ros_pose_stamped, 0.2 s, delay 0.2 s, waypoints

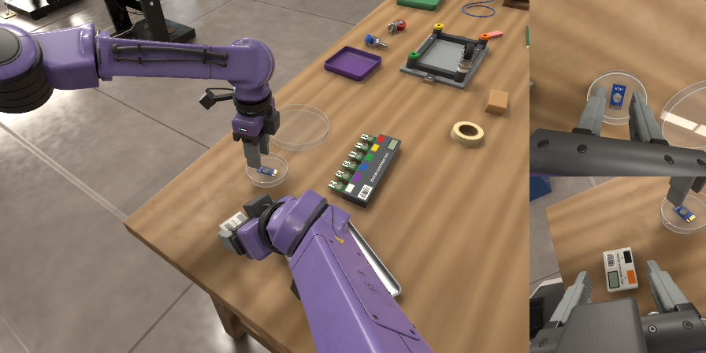R 528 35 67, 2 70 -71, 100 -3 0, 76. L 663 166 46, -1 0 -100, 90 44 -1, 33. Camera 353 -255 554, 41 53 -74, 75 -66 -6
right_pose: {position: {x: 0.5282, y: 0.0354, z: 0.0668}, orientation: {x: -0.666, y: -0.643, z: -0.271, w: 0.264}}
right_gripper: {position: 0.0760}
left_pose: {position: {x: 0.6630, y: 0.1659, z: 0.0463}, orientation: {x: -0.530, y: -0.848, z: 0.003, w: 0.003}}
left_gripper: {position: 0.0332}

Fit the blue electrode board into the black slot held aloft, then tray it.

right_pose: {position: {x: 0.5267, y: 0.0386, z: 0.0522}, orientation: {x: -0.661, y: -0.645, z: -0.275, w: 0.267}}
left_pose: {position: {x: 0.6651, y: 0.1656, z: 0.0353}, orientation: {x: -0.527, y: -0.850, z: -0.002, w: -0.001}}
